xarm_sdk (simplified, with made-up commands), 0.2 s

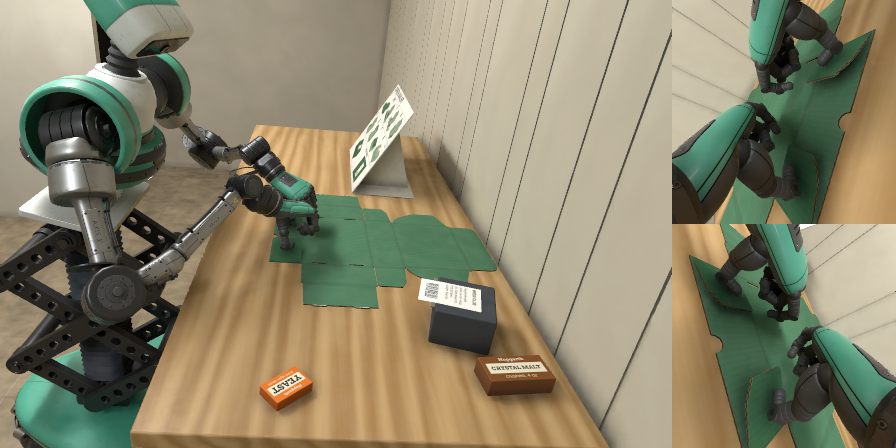R 487 -60 21, 33 -3 -94, 70 68 23, 29, tips 16 16 107, 16 78 108, 6 43 74, -10 40 66, -22 39 60. L 483 57 14, 35 5 -94, -73 65 -23, 29, tips 16 -16 107, 16 -78 108, 6 -44 74, -10 -40 66, -21 -39 60. Base. Camera 489 -1100 589, 6 90 -44, 100 -2 9
right.set_servo_cartesian([487.4, -59.7, 20.8, 166.5, 14.4, 130.6])
right.set_gripper_position(260)
right.move_thumb(15.7, 16.4, 106.7)
right.move_index(15.9, 77.9, 107.6)
right.move_middle(6.0, 43.4, 74.4)
right.move_ring(-9.9, 40.4, 66.1)
right.move_little(-21.6, 39.2, 59.6)
left.set_servo_cartesian([482.9, 56.7, 14.1, -166.0, 15.1, -128.0])
left.set_gripper_position(261)
left.move_thumb(15.8, -16.5, 106.7)
left.move_index(15.8, -78.0, 107.9)
left.move_middle(6.1, -43.8, 74.2)
left.move_ring(-9.7, -40.1, 66.4)
left.move_little(-21.2, -39.1, 59.9)
base.move(0.0, 0.0, 0.0)

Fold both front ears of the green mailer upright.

right.set_servo_cartesian([487.6, -56.8, 10.9, 166.0, 14.5, 129.3])
right.set_gripper_position(258)
right.move_thumb(16.4, 16.3, 106.8)
right.move_index(15.9, 78.4, 107.5)
right.move_middle(6.0, 43.7, 73.9)
right.move_little(-21.4, 39.3, 59.7)
left.set_servo_cartesian([482.0, 56.9, 10.1, -166.1, 15.0, -128.0])
left.set_gripper_position(268)
left.move_thumb(18.3, -14.6, 106.6)
left.move_index(15.5, -78.0, 107.9)
left.move_little(-20.5, -39.1, 59.7)
base.move(-0.1, -0.1, 0.0)
